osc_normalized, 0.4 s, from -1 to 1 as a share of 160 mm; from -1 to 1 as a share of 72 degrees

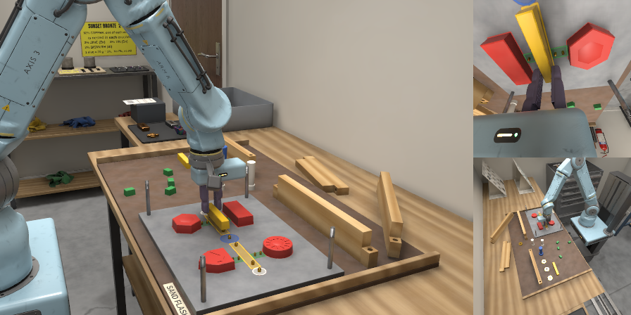R 466 -36 54, 2 0 -100, -100 0 -2, 15. Base. Camera 162 -840 445, 39 86 -32, 91 -41 1

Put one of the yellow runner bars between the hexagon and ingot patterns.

[0.002, 0.001, -0.033, 0.002, 0.007, 0.000, 1.00, 0.000, 0.000, 0.000]
